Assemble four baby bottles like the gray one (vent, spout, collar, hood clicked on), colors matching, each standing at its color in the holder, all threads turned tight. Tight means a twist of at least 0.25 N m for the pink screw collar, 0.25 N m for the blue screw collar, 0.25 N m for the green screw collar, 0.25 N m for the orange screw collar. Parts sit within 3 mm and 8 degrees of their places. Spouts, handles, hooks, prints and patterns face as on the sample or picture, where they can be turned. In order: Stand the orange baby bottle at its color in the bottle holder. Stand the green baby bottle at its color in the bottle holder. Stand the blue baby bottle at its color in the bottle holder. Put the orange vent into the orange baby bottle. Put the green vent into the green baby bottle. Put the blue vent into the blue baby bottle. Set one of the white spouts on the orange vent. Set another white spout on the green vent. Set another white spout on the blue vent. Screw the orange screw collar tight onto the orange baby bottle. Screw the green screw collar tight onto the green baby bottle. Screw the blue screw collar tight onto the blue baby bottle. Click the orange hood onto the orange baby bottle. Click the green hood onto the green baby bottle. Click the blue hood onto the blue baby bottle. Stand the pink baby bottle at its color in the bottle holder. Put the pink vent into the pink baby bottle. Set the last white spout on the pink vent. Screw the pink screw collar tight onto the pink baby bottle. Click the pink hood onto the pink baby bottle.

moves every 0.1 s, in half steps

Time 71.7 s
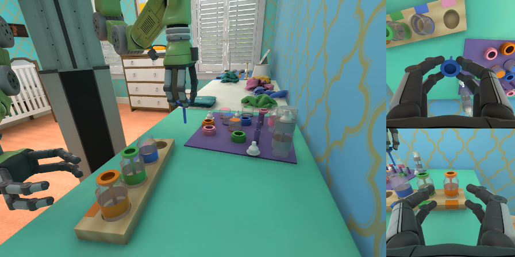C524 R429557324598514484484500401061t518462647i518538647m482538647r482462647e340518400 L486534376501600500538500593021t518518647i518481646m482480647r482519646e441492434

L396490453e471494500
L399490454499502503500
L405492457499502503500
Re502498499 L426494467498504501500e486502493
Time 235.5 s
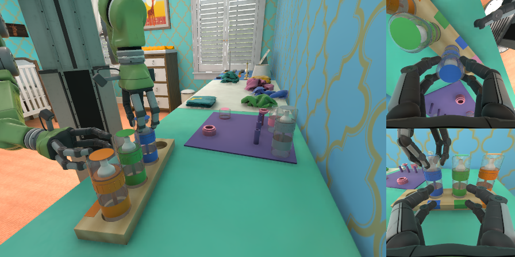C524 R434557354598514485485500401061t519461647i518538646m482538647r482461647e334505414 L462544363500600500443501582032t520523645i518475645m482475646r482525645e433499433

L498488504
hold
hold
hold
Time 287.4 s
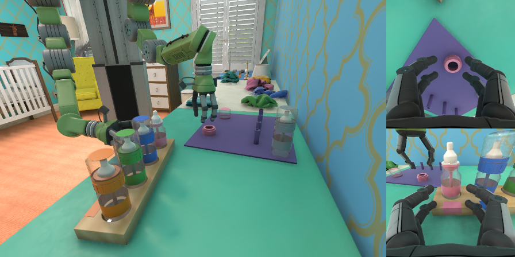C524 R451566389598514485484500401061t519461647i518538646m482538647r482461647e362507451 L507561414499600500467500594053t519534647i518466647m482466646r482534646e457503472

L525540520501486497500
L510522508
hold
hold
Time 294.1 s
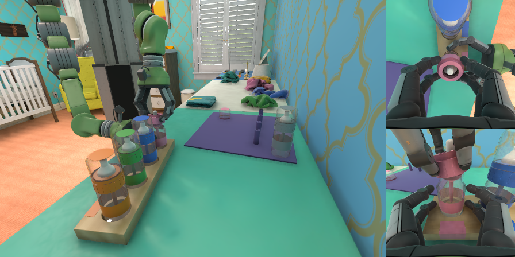C524 R464566387598514485484500401061t519461647i518538646m482538647r482461647e370507445 L466549387496598481402500522034t519525646i518475646m482474646r482526646e449499473

L496506498508500497500
L496508498515500497500
L498508497526500495500
L498504497531500492500
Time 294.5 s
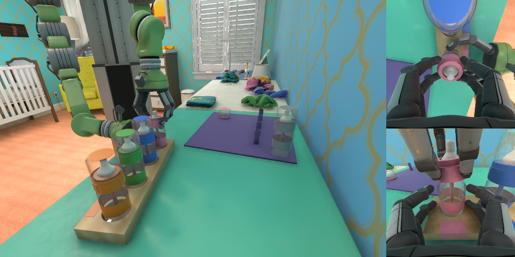C524 R464566387598514484484500401061t519461647i518538646m482538647r482461647e370507445 L466551387498600495402500522034t519525646i518475646m482474646r482526646e450497467

L499500498522500493500
L498498501
Le502516492
Re501498497 Le501518497
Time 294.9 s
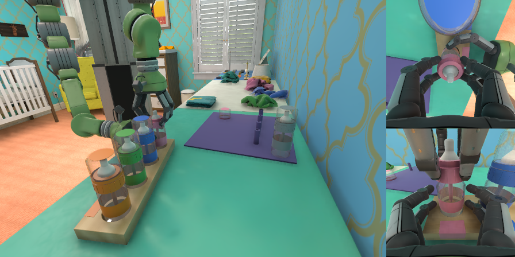C524 R464566387598514485484500401061t519461647i518538646m482538647r482461647e370507445 L466551387500600501402500522034t519525646i518475646m482474646r482526646e450496461

R499498503
hold
Li501533486m501535484r501465484
hold
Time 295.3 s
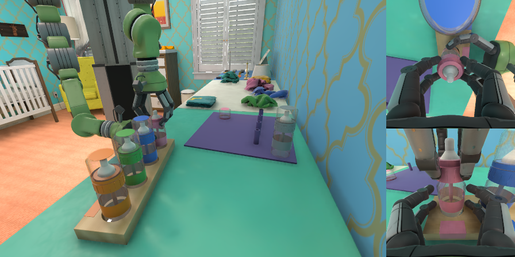C524 R464566387598514485484500401061t519461647i518538646m482538647r482461647e370507445 L466551386500600501402500522034t519525646i518475646m482474646r482526646e450497461

Rt499504500i500496500m500496500r500504500
Rt499505500i500495500m500495500r500505500 L498502504498500501500
Rt500505500m500495500r500505500 L500504504498514501500i501533486m501535484r501466484
Rt500505500i500495500m500495500r500505500 L500504504498554501500i501533486m501535484r501466484
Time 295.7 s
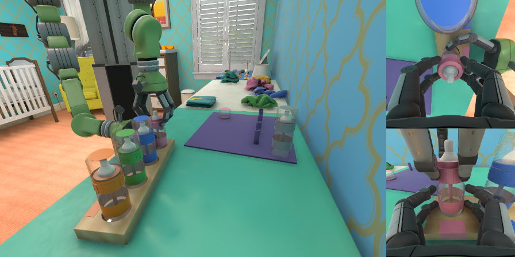C524 R464566387598514484484500401053t518466647i518535646m482535647r482466647e370507445 L466552387500600500405500530034t519525646i518475646m482474646r482526646e450498462

Rt500505500i500501500m500495500r500505500 L499504503498592501500i501533486m501534485r501466485
Rt500505500i500501500m500500499r500505500 L498504501500612500500
Rt500502499i500496499m500496499r500503499 L499504503500616500500
Rt500511497i500480496m500481496r500517496 L499504503500614500500
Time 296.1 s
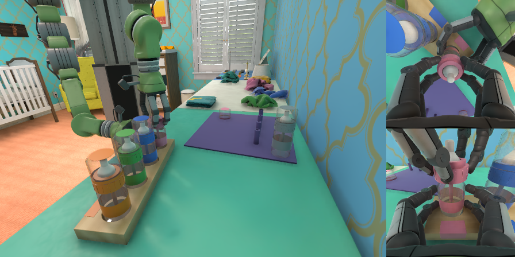C524 R464566387598514485484500401051t518469647i518535646m482535646r482468647e370507445 L466552387500600500444500583034t519525646i518475646m482474646r482526646e450500462

Rt500520494i500466490m500467490r500529490 L499504503500616500500
Rt500526491i500462486m500461485r500536486 L498504501500616500500
Rm500463486 L498504501500616500500i501533486m501534485r501466485
L499504503500614500500i501533486m501535484r501466485
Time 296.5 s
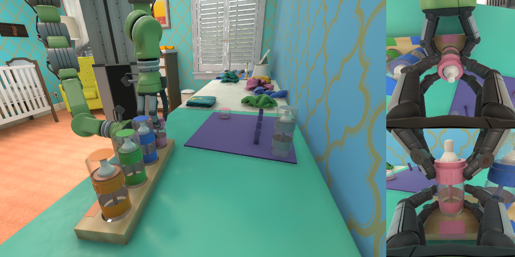C524 R464566387598514484484500401047t518470646i518532646m482532646r482469646e370507445 L466552387500600500533500594034t519525646i518475646m482474646r482526646e451503461

L499504503500614500500i501533486m501535484r501466485
L498504501500614500500i501533486m501534485r501466485
L498504501500614500500i501533486m501534485r501466485
L498504501500616500500i501533486m501534485r501466485
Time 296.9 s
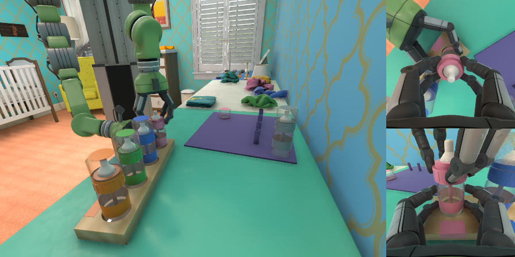C524 R464566387598514484484500401047t518470646i518532646m482532646r482469646e370507445 L466552387500600500591500541034t519525646i518475646m482474646r482526646e451506461

L498504501500616500500i501533486m501534485r501466485
L498504501500616500500i501533487m501535485r501466485
L498504501500614500500i501533486m501534485r501466485
L498504501500614500500i501533486m501534485r501466485
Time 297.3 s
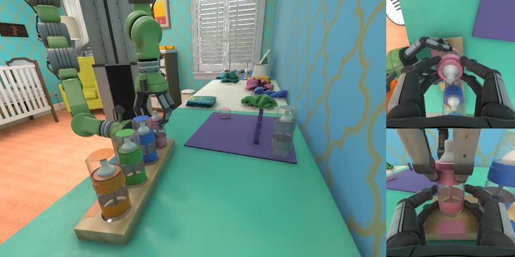C524 R464566387598514484484500401047t518470646i518532646m482532646r482469646e370507445 L466552387500600500592500461034t519525646i518475646m482474646r482526646e451508460

L498504501500616500500i501533486m501534485r501466485
L498504501500616500500i501533487m501534485r501466485
L498504501500614500500i502533487m501534485r501466485
L497504502500614500500i502533487m502535485r502466485
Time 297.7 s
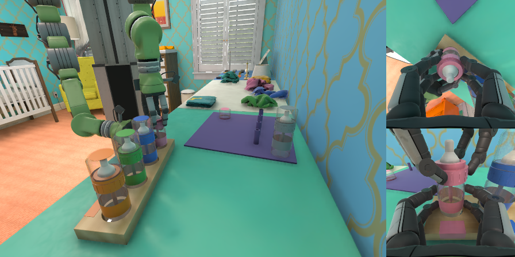C524 R464566387598514484484500401047t518470646i518532646m482532646r482469646e370507445 L466552387500600500534500406034t519525646i518475646m482474646r482526646e451511459

L497504502500616500500i502533486m502535485r502466485
L498504501500616500500i502533486m502534485r502466485
L499504503500616500500i502533486m502535485r502466485
L497504502500616500500i502533486m502535485r502466485
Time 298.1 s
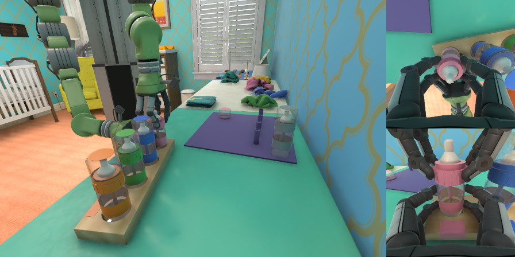C524 R464566387598514484484500401047t518470646i518532646m482532646r482469646e370507445 L466552387500600500464500407034t519525646i518475646m482474646r482526646e451513459

L497504502500602500500i502533486m502535485r502466485
L499504503500560500500i502533486m502535485r502466485
L499504503i502533486m502535485r502466485
Li502533486m502535484r502466485
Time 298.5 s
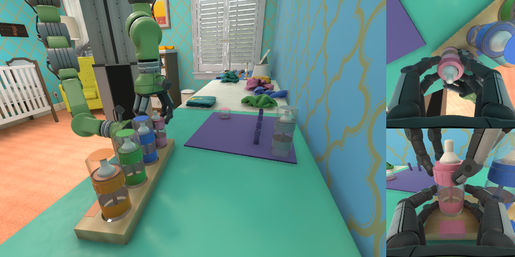C524 R464566387598514484484500401047t518470646i518532646m482532646r482469646e370507445 L466553387500600500425500434034t519525646i518475646m482474646r482526646e451515458

Li502533486m502535484r502466485
Lt499485495i501523493m501524492r501477492
L499500503t500496499i500506499m500506499r500494499
L499496503t500501500i500499500m500499500r500501500
Lt500501500i500499500m500499500r500501500
L498496504500498500500t500501500i500499500m500499500r500501500
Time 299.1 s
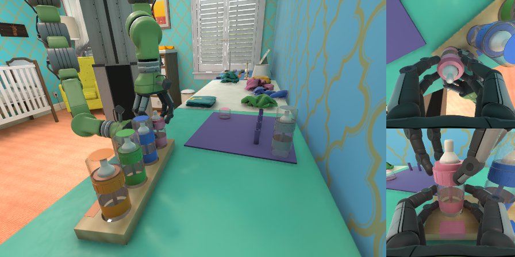C524 R464566387598514485484500401047t518470646i518532646m482532646r482469646e370507445 L466552387500600500425500434039t520527646i518472646m482471646r482529646e451515458

L498486504500488500500t500502500i500498500m500498500r500501500
L499478506500466500500t499505500i500495500m500495500r500504500
L499484506500430500500t499506500i500494500r500505500
L498494504500400500500i500496500
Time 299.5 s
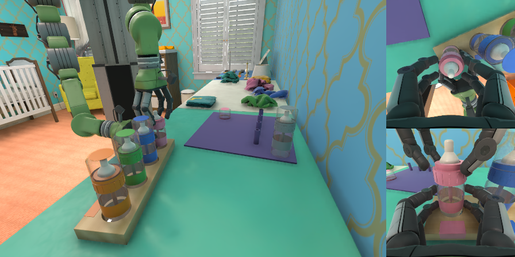C524 R464566387598514485484500401047t518470646i518532646m482532646r482469646e370507445 L466550387500600500445500417047t519532646i518468646m482468646r482531646e451513459

L498498501500386500500t499502500r500502500
Re501502497 L498498501500384500500e499474506
L499498503500386500500
L499498503500386500500
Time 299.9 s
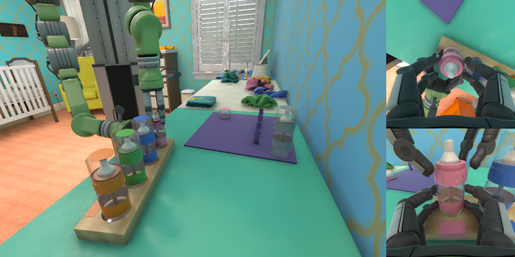C524 R464566387598514485484500401047t518470646i518532646m482532646r482469646e370507445 L466550387500600500533500406051t518534646i518467646m482467646r482533646e451508460

L498500501500386500500
L498498501500384500500
L498498501500384500500
L498498501500384500500
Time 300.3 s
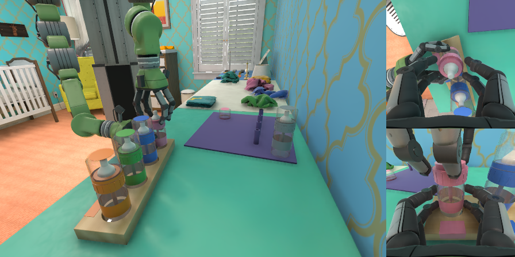C524 R464566387598514485484500401047t518470646i518532646m482532646r482469646e370507445 L466550387500600500592500462051t518534646i518467646m482467646r482533646e451504461

L498498501500386500500
L499498503500386500500
L499500503500386500500
L498498501500386500500
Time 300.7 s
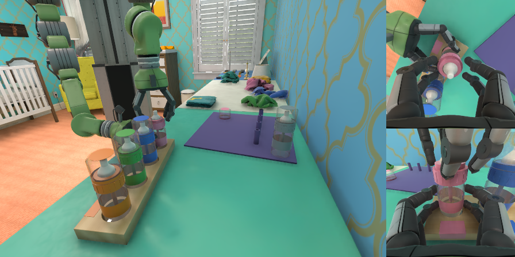C524 R464566387598514485484500401047t518470646i518532646m482532646r482469646e370507445 L466550387500600500591500542051t518534646i518467646m482467646r482533646e450500462

L498498501500386500500
L498498501500384500500e500488500
L498498504500384500500
L499498503500386500500
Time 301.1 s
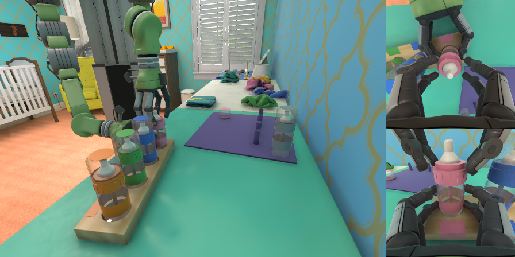C524 R464566387598514485484500401047t518470646i518532646m482532646r482469646e370507445 L466550387500600500539500592051t518534646i518467646m482467646r482533646e450497462

L498498501500386500500
L498498501500384500500
L497498502500384500500e501490497
L499498503500384500500
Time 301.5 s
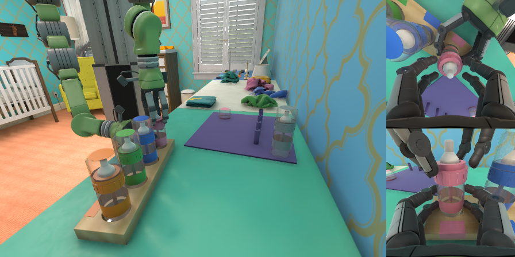C524 R464566387598514485484500401047t518470646i518532646m482532646r482469646e370507445 L466549387500600500450500586051t518534646i518467646m482467646r482533646e450493462

L499500503500384500500
L499498503500384500500e500492500
L498498501500386500500
L498500501500394500500t500497500i500504500m500503500r500497500e501502497
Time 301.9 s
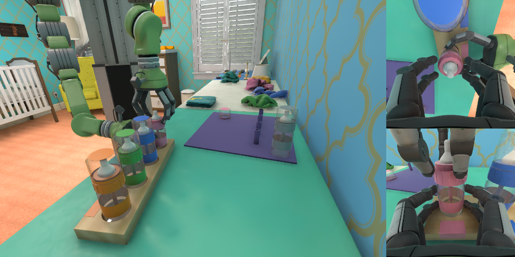C524 R464566387598514485484500401047t518470646i518532646m482532646r482469646e370507445 L466549387499600500402499521051t518534646i518467646m482467646r482533646e450491463

Re502498499 L497512499500424500500t500496500i500505500m500504500r500496500
L499518498500456500500t500496500
L499512498500480500500t500496500i500505500m500504500r500496500
Lt500496500i500505500m500504500r500496500
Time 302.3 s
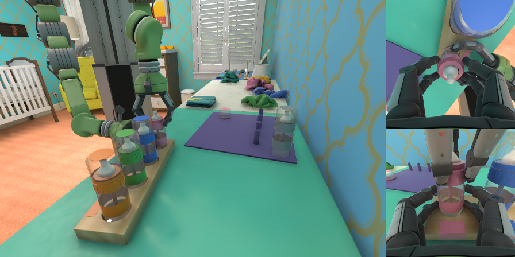C524 R464566387598514485484500401047t518470646i518532646m482532646r482469646e370507445 L466552387499600500400499492043t518530646i518471647m482470646r482530646e450492462

Lt500496500i500505500m500504500r500496500
Lt500499500i500503499m500503500
Lt500489497i500517495m500517496r500483496
Lt500480493i500530488m500529489r500470489
Lt500475490i500536484m500535485r500465485
hold
Lt500477491i500534485m500532486
hold
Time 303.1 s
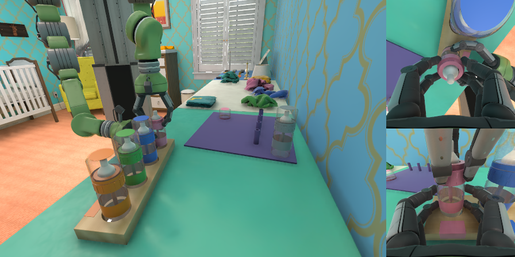C524 R464566387598514484484500401047t518470646i518532646m482532646r482469646e370507445 L466552387499600500400499492035t519526645i518475646m482474646r482526646e450492462

L498496501499514498500
L498496501499554498500
L498498501500592500500
L498498501500610500500e501520497
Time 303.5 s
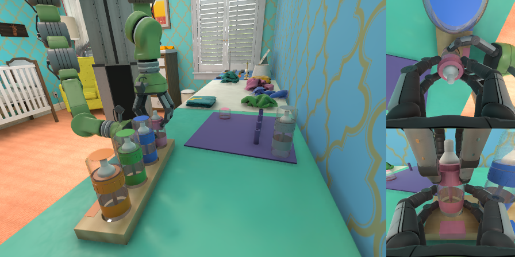C524 R464566387598514484484500401047t518470646i518532646m482532646r482469646e370507445 L466553387500600500404500527035t519526645i518475646m482474646r482526646e450493462

Re502498499 L498498501498614501500
L499498503498614501500
L499498503500614500500
L498498501500612500500
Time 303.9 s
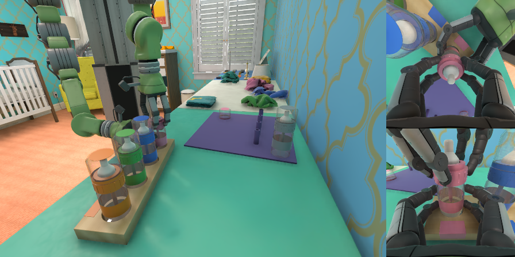C524 R464566387598514484484499401047t518470646i518532646m482532646r482469646e370507445 L466553387499600500454500589035t519525645i518475646m482474646r482526646e450497462

L498498501500614500500
Re501498497 L498498501498614501500e501522497
L499498503498614501500
L499498503500614500500
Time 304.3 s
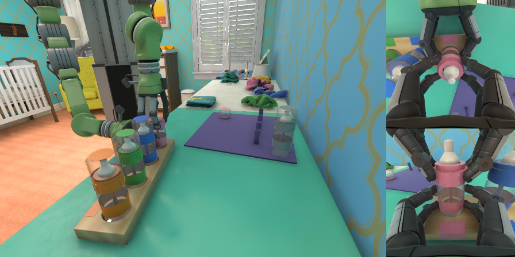C524 R464566387598514484484500401047t518470646i518532646m482532646r482469646e370507445 L466553387499600500533500594035t519525645i518475646m482474646r482526646e450501462

L498498501500614500500
L498498501500612500500
L498498501498612501500
L498498501498614501500
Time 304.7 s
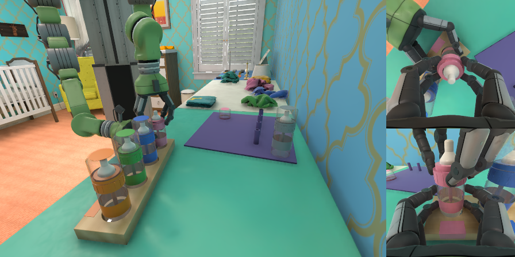C524 R464566387598514484484500401047t518470646i518532646m482532646r482469646e370507445 L466553387499600500591500540035t519525645i518475646m482474646r482526646e451504461

L498498501500614500500
L498498501500614500500
L497498502498612501500
L498498501498612501500
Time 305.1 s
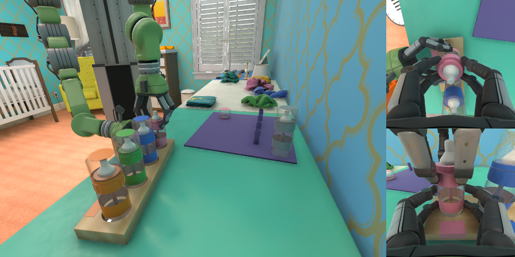C524 R464566387598514484484500401047t518470646i518532646m482532646r482469646e370507445 L466553387499600500592501461035t519525645i518475646m482474646r482526646e451507460

L499498503500606500500
L498498501500580500500
L498498501500554500500
L498498501500540500500
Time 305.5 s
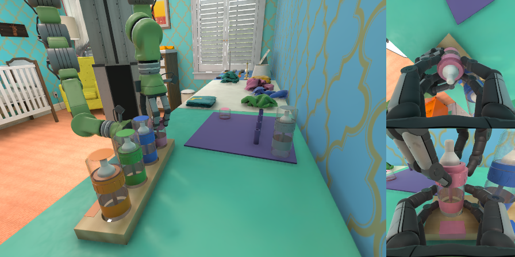C524 R464566387598514484484500401047t519470646i518532646m482532646r482469646e370507445 L466553387500600500554501416035t519525645i518474646m482474646r482526646e451509460

L498498501500538500500
L498498501500540500500t499478492i501534485m501532486r501466485
L498498501500540500500i501534485m501532486r501466485
L499498503500540500500i501534485m501532486r501466485
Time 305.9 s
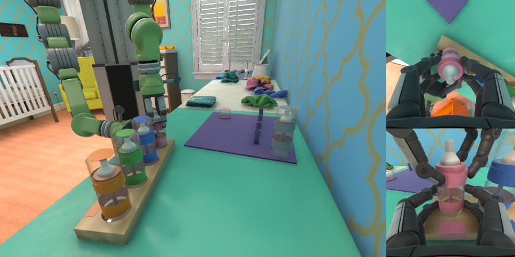C524 R464566387598514484484500401047t519470646i518532646m482532646r482469646e370507445 L466553387500600500529500404035t519525645i518474646m482474646r482526646e451510460

L499498503500540500500i501535485m501532486r501466485
L498498501500540500500i501535485m501532486r501466485
L498498501500540500500t499479492i501535485m501532486r501466485
L498498501500542500500i501535485m501532486r501466485
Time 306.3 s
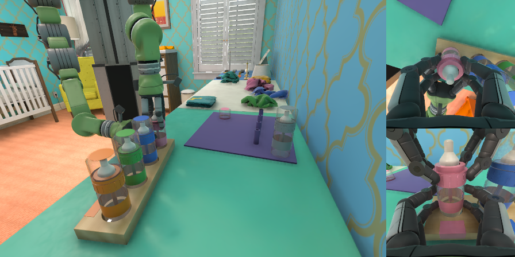C524 R464566387598514483483500401047t519469646i518532645m482531646r482469646e370507446 L466553387500600500502500400035t520525645i518474646m482475646r482526646e451511459

Ri500465487m500465487 L498498501500540500500i502535484m502532486r502466485
R498498501500500500500 L498498501500494500500i502535484m502531486r502466485
Ri500466488m500467489 Li502535484m502531486r502466485
L499498503500492500500i502534485m502531486r502467485
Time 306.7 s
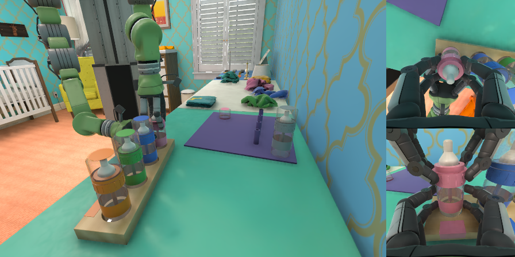C524 R464566387597515481481500402046t519469646i518531645m482531646r482469646e370507447 L466553387500600500499500400035t520525645i518474646m482475645r482526646e451511460

Li502534485m502531487r502467486
Li502534485m502531487r502467486
Rt500521493i500472491m500472491r500530490 Lt499483494i502528489m502526490r502473490
Rt500508498i500489498m500489498r500512498 L498496501t499493498i501511497m501510497r501489497
Rt500499500i500500501m500500501r500499500 L498494501t500501500i500500501m500499500r500501500
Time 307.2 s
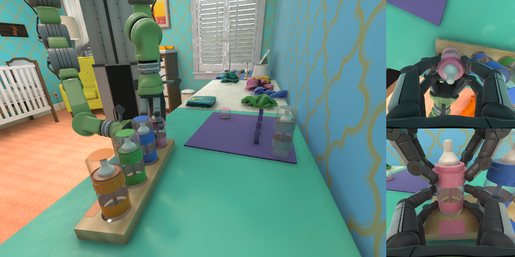C524 R464566387597515482482500402047t519468646i518531645m482531646r482468646e370507446 L466553387500600500498500400036t520526645i518474646m482475646r482526646e451511460

Rt500499500i500501500m500501500 Li500499500
Rt500499500i500501500m500502500r500499500 Lt500501500i500499500m500498500r500501500
Rt500499500i500502500m500502500r500499500 Lt499502500i500498500m500498500r500501500
Rt500495500i500505500m500505500r500495500 Lt499505500i500495500m500495500r500504500
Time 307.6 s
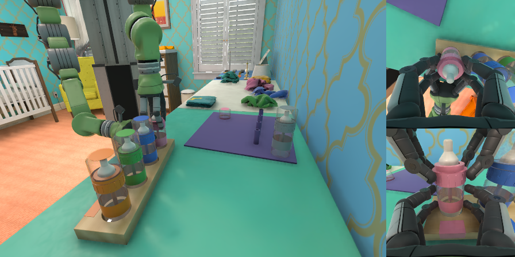C524 R464566387597514483482500402052t519466647i518534646m482534646r482466647e370507446 L466553387500600500497500400041t520528646i518471647m482472646r482529646e451511459

Rt500495500i500506500m500505500r500495500 Lt499507500i500494499m500493500r500506500
Ri500504500 L499498503t499506501i500495500m500493501
Rt500499500i500502501 Lt499503501m500496501
Lr500501501
hold
Lm500501500
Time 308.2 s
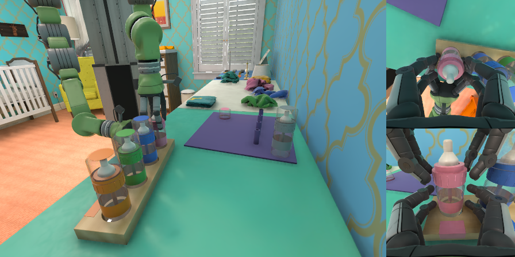C524 R464566387597514483483500402062t519461647i518539647m482538646r482461647e370507446 L466553387500600500497500400054t519535647i518465647m482465647r482535647e451511459

R497498502
hold
hold
hold
R478498507e483512514 L503476505500498500500
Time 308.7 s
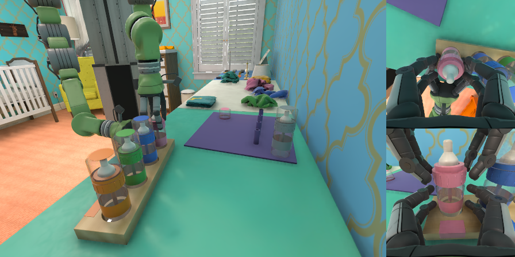C524 R464566387597514483483500402062t519461647i518539647m482538646r482461647e370507446 L466553387500600500497500400054t519535647i518465647m482465647r482534647e451511459

R457496511e466518529 L509450511500494500500e502488499
R439496513 L514426517500492500500
R433494507499498498500 L521420525500488500500
R439488487 L539440539500478500500
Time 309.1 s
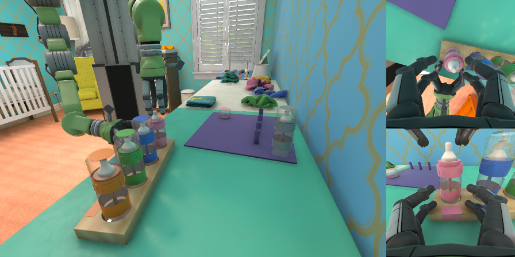C524 R453566388598514483483500401062t519461647i518539647m482538646r482461647e362510452 L469540390500600500503500400054t519535647i518465647m482465647r482534647e452504460

R449482466 L561472551502468499500
R458476451 L578500554502464499500
R462476448 L586516552500462500500
R461476447 L588526551500460500500
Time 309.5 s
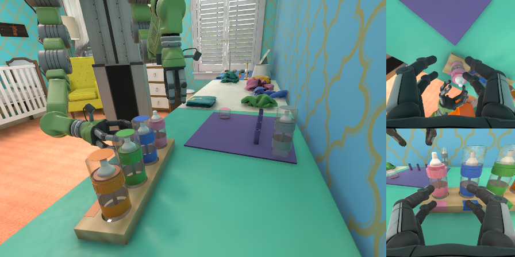C524 R445562381598514484484500401062t519461647i518539647m482538646r482461647e359508448 L482537399500600500524500403054t519535647i518465647m482465647r482534647e455503466

R461476451500498500500 L588526548502460499500
R466478458 L586524549502460499500
R473482465 L586526552501462497500
R484490482 L583526558501462497500
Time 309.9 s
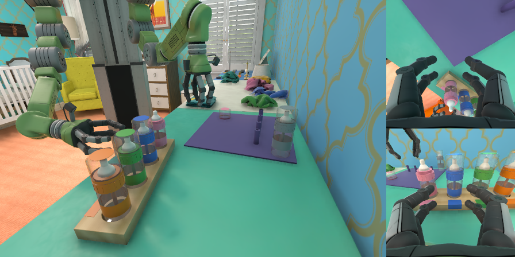C524 R437558370598514485485500401062t519461647i518539647m482538646r482461647e358505441 L503544410499600500554500416054t519535647i518465647m482465647r482534647e459506468

R494494494 L579524563501460497500
L570524571499460498500
L561524580499460498500
L551524586501462497500
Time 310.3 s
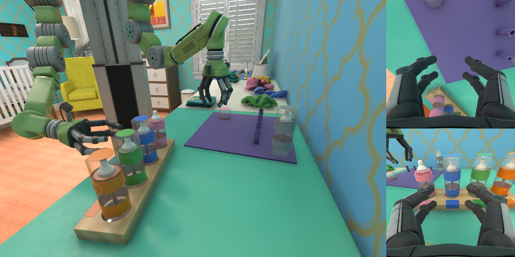C524 R436557369598514485485500401062t519461647i518539647m482538646r482461647e358505441 L518549425499600499576500435054t519535647i518465647m482465647r482534647e462509472

R498498501 L542524590502462499500
L536526596502460499500
L536526596502460499500
L535528591502462499500
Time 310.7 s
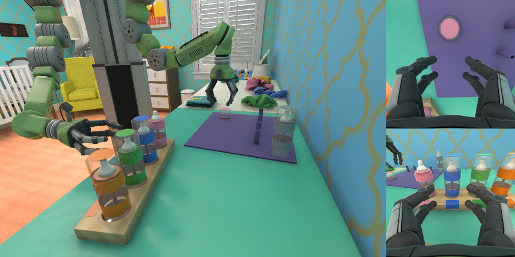C524 R436557369598514485484500401062t519461647i518539647m482538646r482461647e358505440 L527555444499600500591501459054t519535647i518465647m482465647r482534647e461512478

L534528583501466497500
L527528561501474497500
L518526539502484499500
L506516517
